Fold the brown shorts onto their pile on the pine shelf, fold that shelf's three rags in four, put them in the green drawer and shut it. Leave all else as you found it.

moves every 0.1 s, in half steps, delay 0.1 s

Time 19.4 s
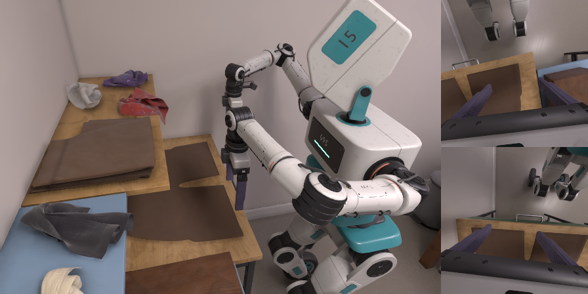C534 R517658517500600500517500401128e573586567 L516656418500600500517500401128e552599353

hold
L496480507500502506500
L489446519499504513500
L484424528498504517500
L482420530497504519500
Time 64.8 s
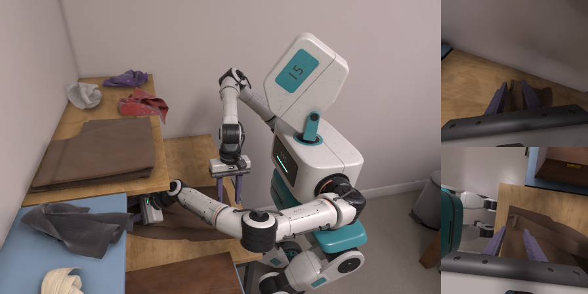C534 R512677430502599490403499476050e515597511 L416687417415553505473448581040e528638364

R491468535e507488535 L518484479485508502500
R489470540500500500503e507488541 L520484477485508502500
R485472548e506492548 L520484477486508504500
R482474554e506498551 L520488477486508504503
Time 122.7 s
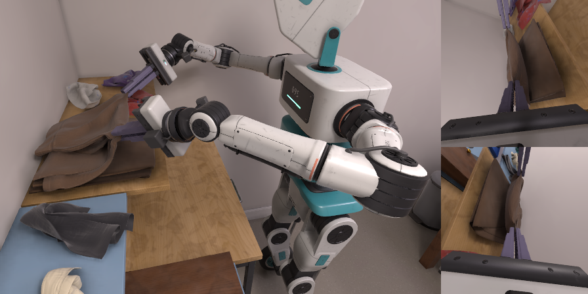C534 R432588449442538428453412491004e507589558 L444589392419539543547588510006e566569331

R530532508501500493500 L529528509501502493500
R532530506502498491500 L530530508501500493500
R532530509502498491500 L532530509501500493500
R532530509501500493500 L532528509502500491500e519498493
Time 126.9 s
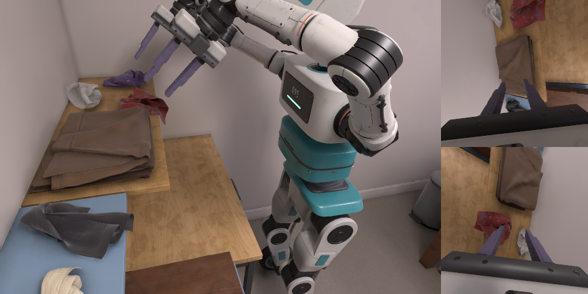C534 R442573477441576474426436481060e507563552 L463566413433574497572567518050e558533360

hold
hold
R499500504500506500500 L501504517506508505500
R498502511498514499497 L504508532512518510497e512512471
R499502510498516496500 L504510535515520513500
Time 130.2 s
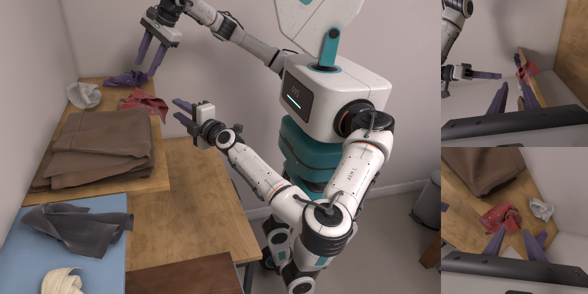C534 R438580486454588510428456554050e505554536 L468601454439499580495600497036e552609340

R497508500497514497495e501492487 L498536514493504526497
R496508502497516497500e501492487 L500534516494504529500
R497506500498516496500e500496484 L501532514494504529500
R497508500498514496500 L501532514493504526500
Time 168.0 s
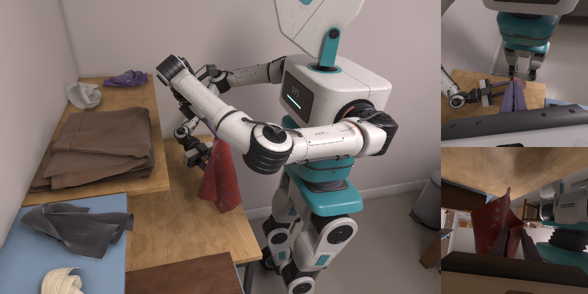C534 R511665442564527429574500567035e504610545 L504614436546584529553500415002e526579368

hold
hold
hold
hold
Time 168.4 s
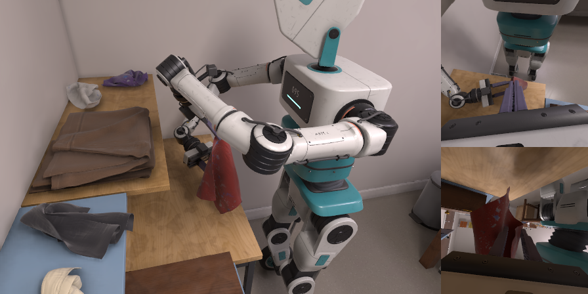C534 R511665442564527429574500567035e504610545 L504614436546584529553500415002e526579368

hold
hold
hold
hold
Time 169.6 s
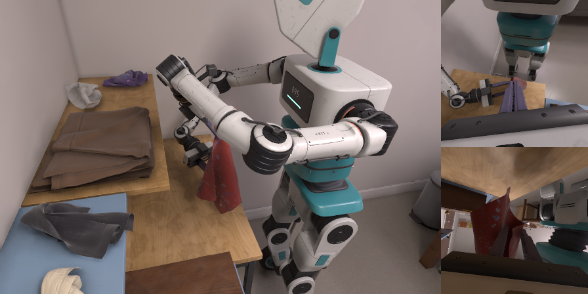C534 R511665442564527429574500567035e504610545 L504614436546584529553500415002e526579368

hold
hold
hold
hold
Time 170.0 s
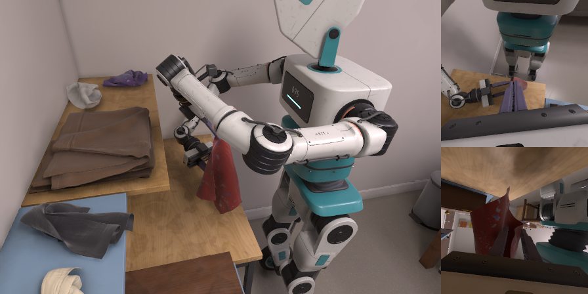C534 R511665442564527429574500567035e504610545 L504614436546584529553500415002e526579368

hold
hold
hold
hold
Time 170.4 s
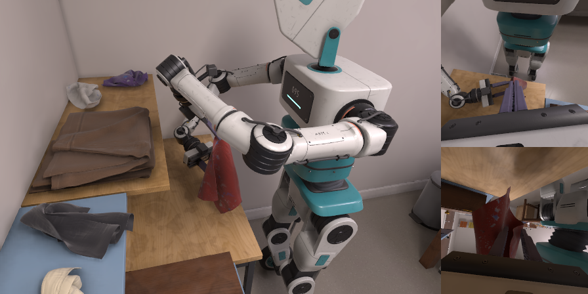C534 R511665442564527429574500567035e504610545 L504614436546584529553500415002e526579368

hold
hold
hold
R499500502500500500489
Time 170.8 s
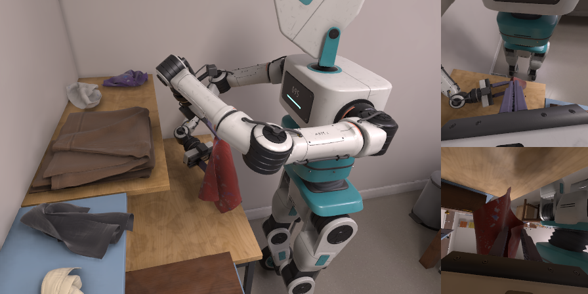C534 R511665442564527429574500567035e504610545 L504614436546584529553500415002e526579368

R497500503500500500477
R495498503
R495498503500500500477
R497498503
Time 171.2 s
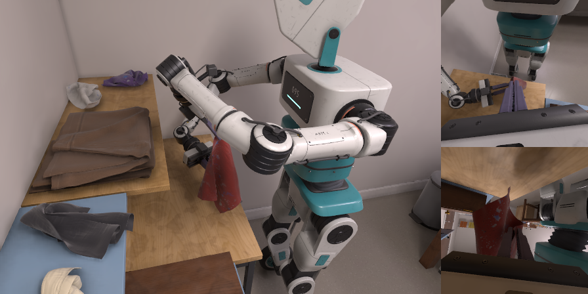C534 R510665443564527429574500567003e504610545 L504614436546584529553500415002e526579368

R499498504
hold
hold
hold
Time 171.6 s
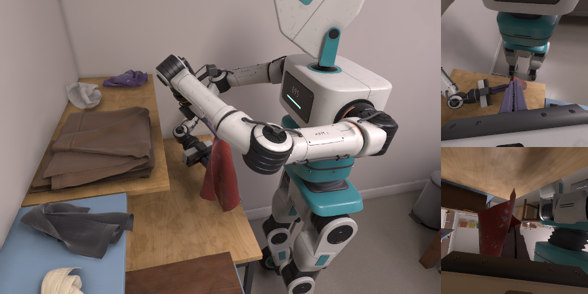C534 R510665443564527429574500567002e504610545 L504614436546584529553500415002e526579368

R490488518508504509500 L500500497503490503500e511494478
R480476538517508517500 L500502497505478504500e524488457
R478472544521510521500 L501502496506474505500
R479474543520508520500 L501502496506474505500
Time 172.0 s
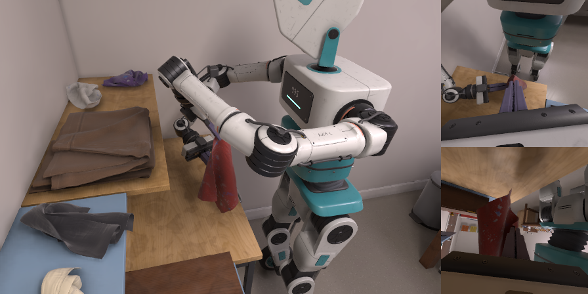C534 R507662449558539429577501564002e505600554 L504614435541584535562503421002e530578361

R477472541520508520500 L497504495506474505500
R477474538520510520500 L495504496507474504500
R480474535520510520500 L497504497507472504500
R478474534520508520500 L497504497506472505500
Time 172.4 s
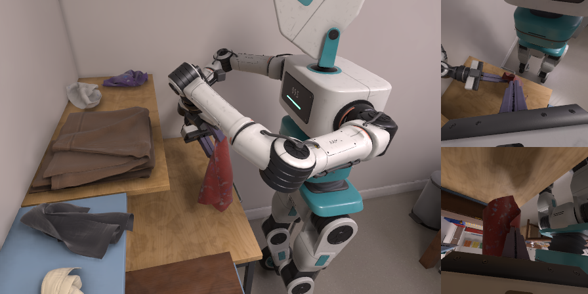C534 R502656457546557432581504558002e510588563 L503615434529584546576509436002e536580352

R480474533520508520500 L494506498508474507500
R478474531520508520500 L494508498508474507500
R479474530521510521500 L494510498506474505500
R481476528521510521500 L493512496506474505500
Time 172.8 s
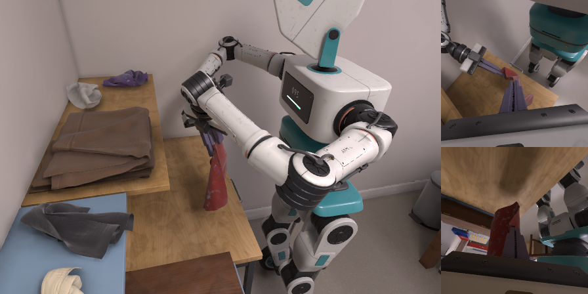C534 R497650465531573439584509554002e514577567 L502616434515582555587516453002e543582344

R479476527520508520500e516450506 L491514498506474505500
R479476527520508520500 L490514496506474505500
R481474525520510520500 L491516498506474505500
R482474524520510520500 L490518499506474505500
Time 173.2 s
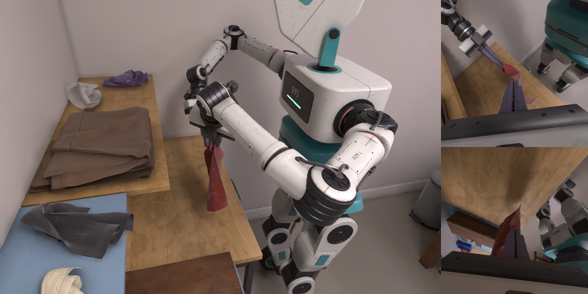C534 R493644471514585450586514549002e518566569 L500619433500580560594521472002e550585338

R482476524520508520500 L490518499506472505500
R479476524521508521500 L490518499506472505500
R482476524521510521500e509468492 L490518502506474505500
R482474521520510520500e505478494 L492520503506474505500
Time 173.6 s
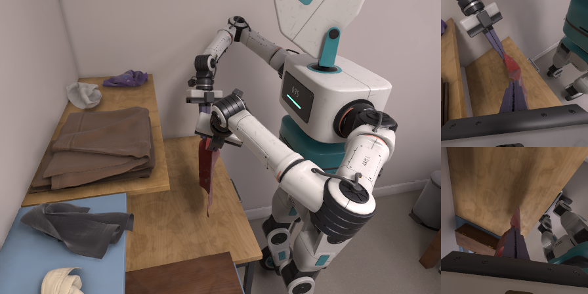C534 R489639476497593464587521546002e521558568 L498623433484577562596526493002e555587334

R482474521520510520500 L492522503506474505500
R482476521520510520500 L489522504506474505500
R483476520519510521500 L489524504506474505500
R484476518520508520500 L490522505506476505500
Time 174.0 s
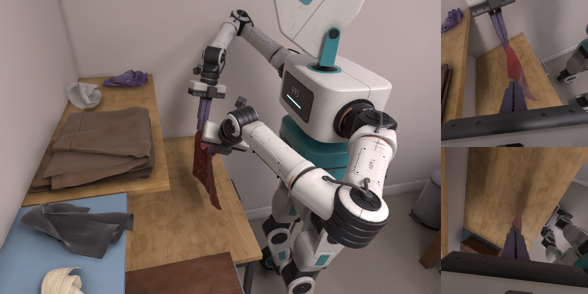C534 R485633481480596479586528543002e522552564 L496628434469573561595529514002e559589331

R491486511514506512500 L495514503505484504500
R495496503
L500500500
hold
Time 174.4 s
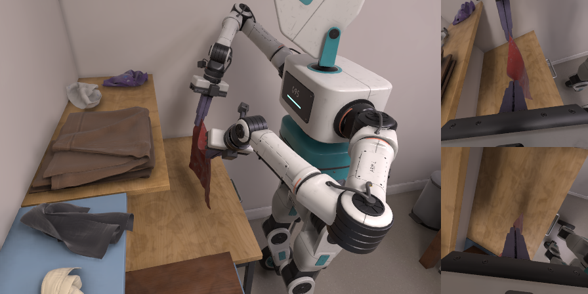C534 R483630483472595487586531542002e522548562 L495631435461571559592531524002e560590331

hold
hold
R501502498
hold
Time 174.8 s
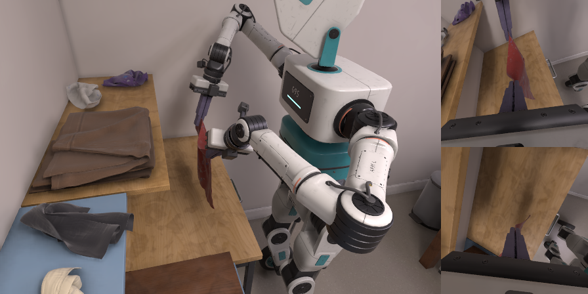C534 R483631483472595487586531542002e522549562 L495631435461571559592531523002e560589331

hold
hold
hold
hold
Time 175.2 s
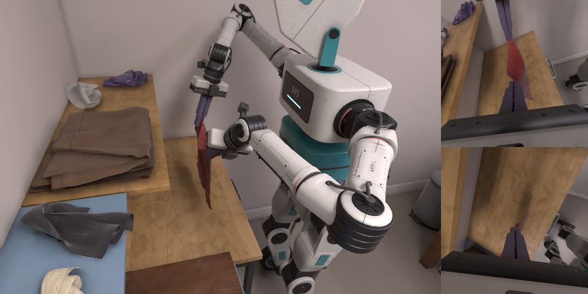C534 R483631483472595487586531542002e522549562 L495631435462571559592531523002e560589331

hold
hold
hold
hold
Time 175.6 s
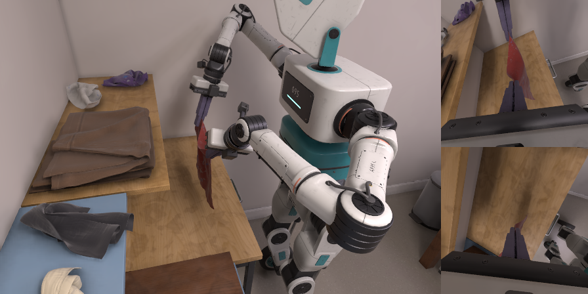C534 R483631483472595487586531542002e522549562 L495631435462571559592531523002e560589331

hold
hold
hold
hold
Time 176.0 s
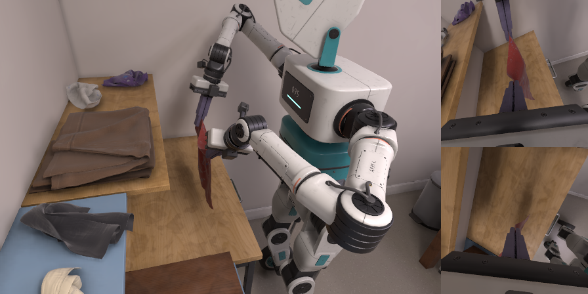C534 R483631483472595487586531542002e522549562 L495631435462571559592531523002e560589331

hold
hold
hold
hold
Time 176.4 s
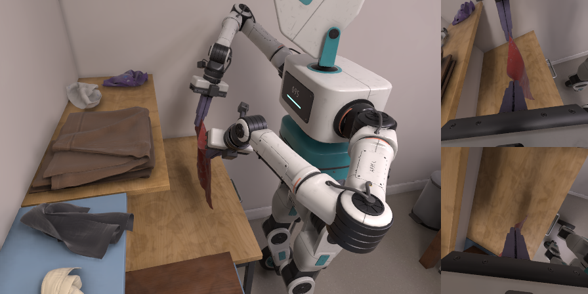C534 R483631483472595487586531542002e522549562 L495631435462571559592531523002e560589331

hold
hold
hold
hold
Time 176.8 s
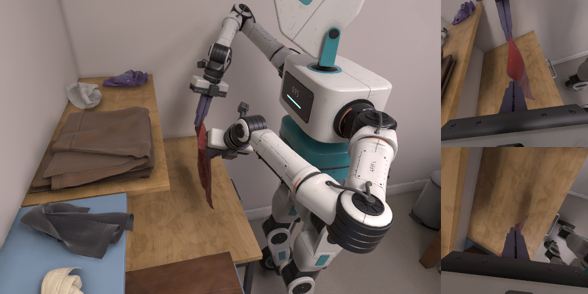C534 R483631483472595487586531542002e522549562 L495631435462571559592531523002e560589331

hold
R509518511 L511520502498500499500
R518538519500500497500 L521538503500500497500
R518546519501498496500e494528516 L520544501501500496500
R511544515e488536511 L514546499501500496500
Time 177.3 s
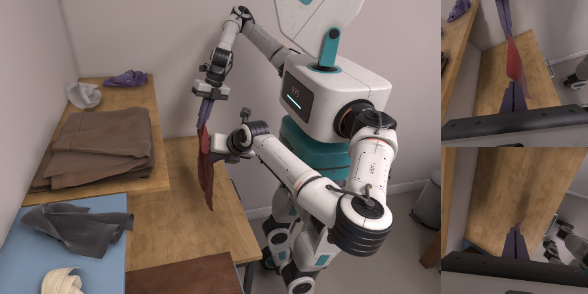C534 R485636485474596487586530542002e522551564 L498636435463571559593529523002e561591331

R503546508503500497500e483532504 L504548498
R496546502e480532499 L498548499
R490544496e479536497 L491546498
R485542495 L484542497
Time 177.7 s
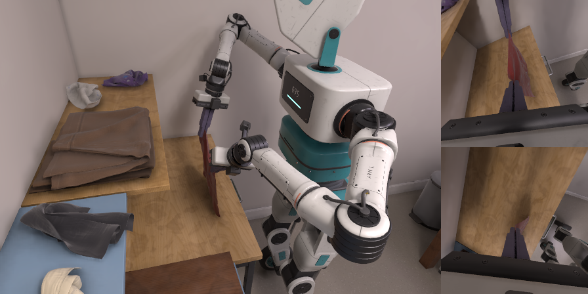C534 R485647486476596488586527543002e517560564 L498648435464572560593528523002e562597331

R480540496499500502500 L477538493
R473536495497500503500e484526494 L473536492
R467532492e483534496 L468532491500500503500
R463530491497500503500 L463530491
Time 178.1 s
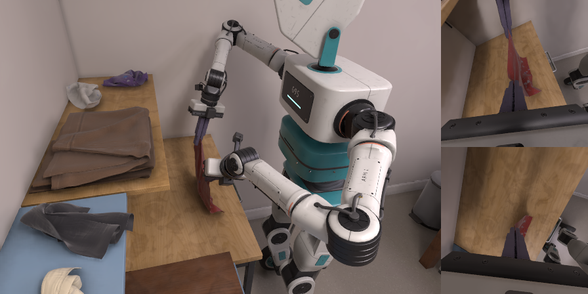C534 R480656485475596487586528542002e513566563 L492656433464571560593528523002e560600332

R460530489 L460530489499498504500
R460530489499500504500 L460530489
R461530490 L461530490
R463530491 L464530490499500502500
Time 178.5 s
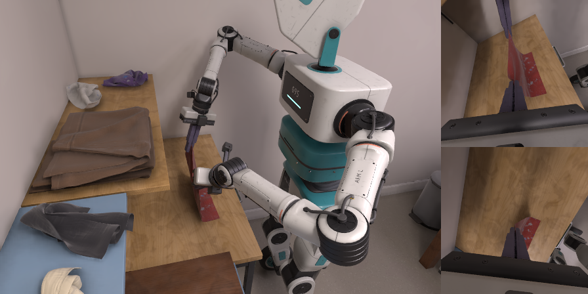C534 R471662483473595486585530542002e509570559 L483662431462571559592530523002e557603335

R464530493497500503500 L465530491499500504500
R465530491 L465530491
R465532491499502504500 L464530490
R464532490 L464532490497498503500
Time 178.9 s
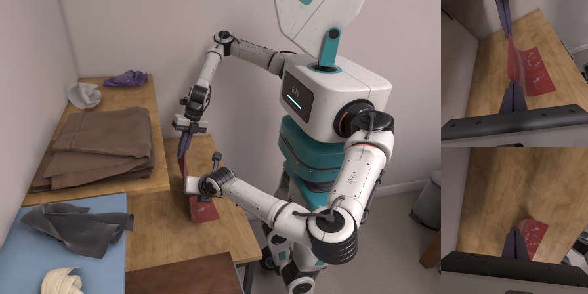C534 R463669481471595486585532542002e506574555 L476669429461571559592532523002e554606337

R465532491 L465532491
R467528492497500503500e489510480 L468530491500500503500
R480518496e494508489 L480518493
Re498504499
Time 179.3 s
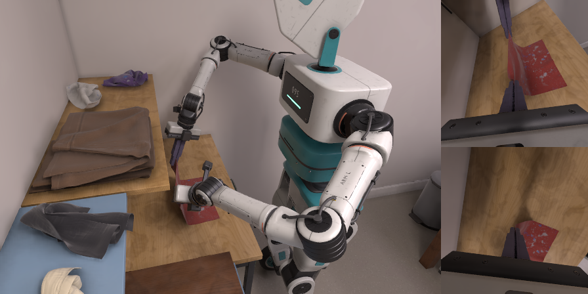C534 R456676479470594485585534541002e503577551 L469676428460570559591533523002e552610340

L500498500
hold
hold
hold
hold
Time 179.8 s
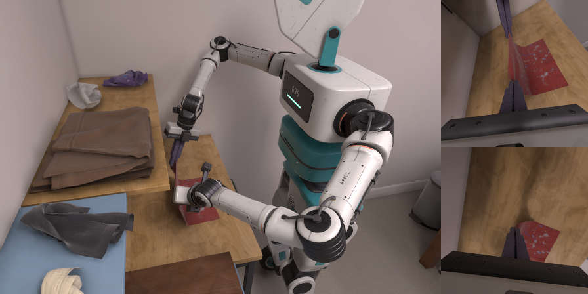C534 R456675479469594485585534541002e503577551 L469675428459570559591534523002e552609340

R516506506500496503500e507512517 L519506506499500504500
R532512512498494506500e515526534 L536512513498500506500
R537516516496494507500e520526541 L545516515498500506500
R535516515496494505500e520528538 L544516514498500506500
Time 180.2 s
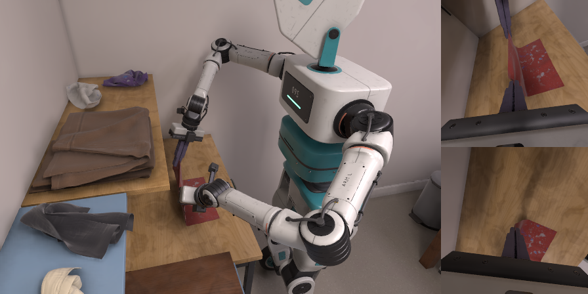C534 R462677481466593482582538544002e506581557 L476677430457569558590537522002e555611338

R535520512497494503500e519534535 L542520513500500506500
R535522512496494505500 L541520514500500506500
R535526512496496505500e520530528 L541524514e515516498
R532526512497496503500e520534526 L539522513499500504500e523522498
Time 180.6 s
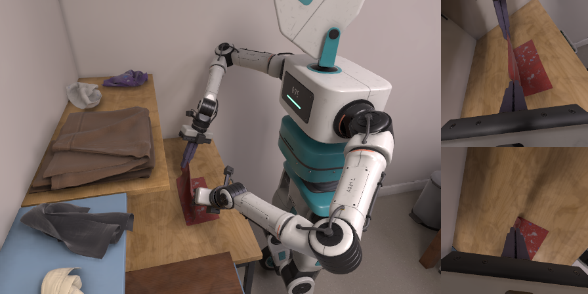C534 R468682484465591479579541546002e509587562 L484681432454568558589541522002e559614337

R529528512499496504500 L540524511499500504500
R529528509499496504500 L539526510
R529530509499496502500e517528517 L536528510500500503500
R529534509500496500500e518536516 L538530512499500504500
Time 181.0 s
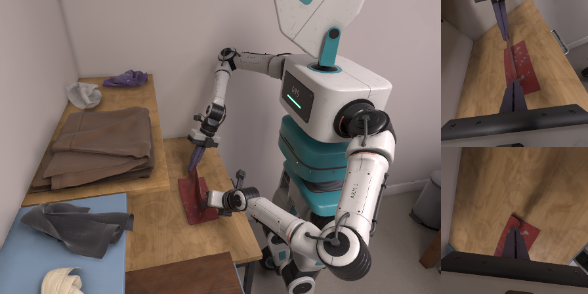C534 R475688486463590477576544548002e513593567 L492687435453567557588543522002e564619337

R526534510500496500500 L536530510
R525534508499496502500 L535532509
R523536507e516532509 L533534510499500502500
R520536507500498500500e516532509 L531532511
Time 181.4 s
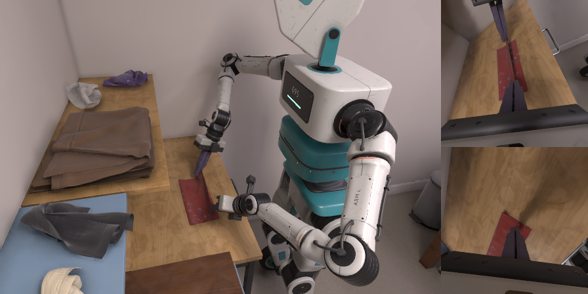C534 R482696488463590475575544550002e517601570 L501695438452567557587545522002e572628338

R512522505 L519520506
R504506501500498500500
R500500500 L500502500
hold
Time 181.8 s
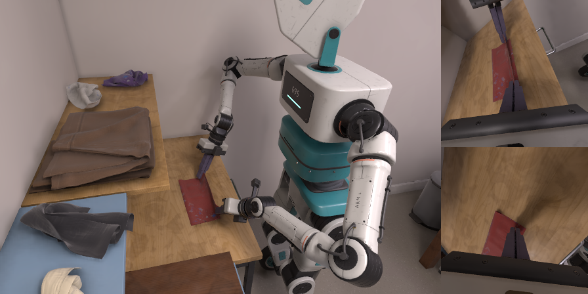C534 R483699489464590475574544551002e519604571 L504697438451567557587545522002e574630339

hold
hold
R498500499
R497498500
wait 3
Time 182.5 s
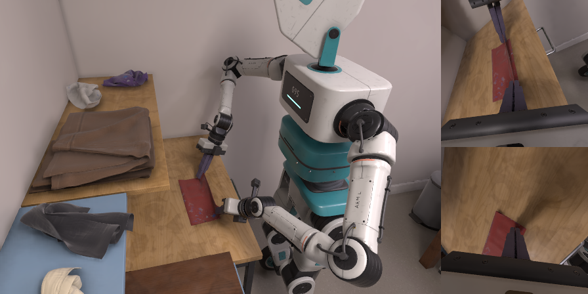C534 R483699489464590475574544551002e519603571 L504697438452567557587545521002e574630339

R500500500500500500516 L500500500500500500516
hold
hold
hold
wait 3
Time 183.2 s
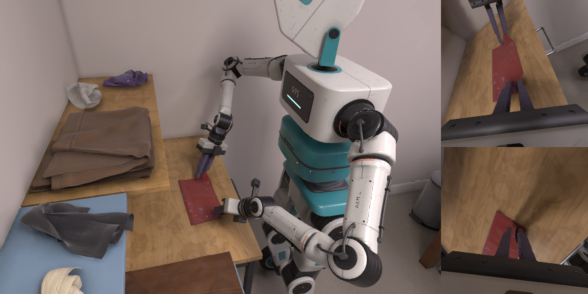C534 R483699489464590475574544551018e519603571 L504698438451567557587545521018e574630339

hold
R510482501503494500500 L505494497e515504498
R526448504507482501500 L515486489e529502491
R530438502511474499504 L523480483e532494485
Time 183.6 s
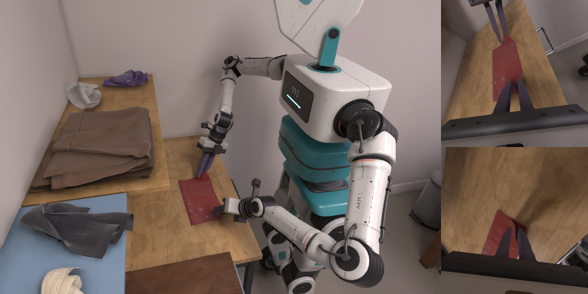C534 R485694489465590475571543556018e519600573 L505696437452567557587545521018e577630338

R518460494514470499500 L524478481e527484481
R506480484514468499508 L521478481500500500503e520478480
R503488479514468499500 L516476482503500500503
R502490473514468499503 L516474482504502498505
